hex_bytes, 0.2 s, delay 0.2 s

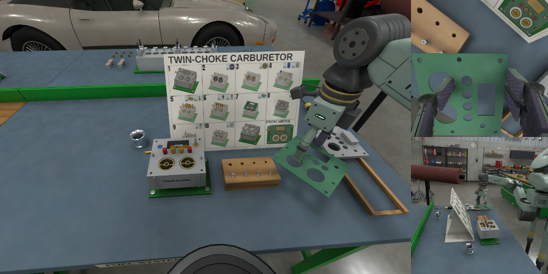R 255 334 299, 1 100 0, 76 -1 65, 71. Base. Head 13 45. Camera 1316, 0 70 71, 100 0 0

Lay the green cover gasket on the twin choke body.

9C669176C8157F366D6FE800800800800800
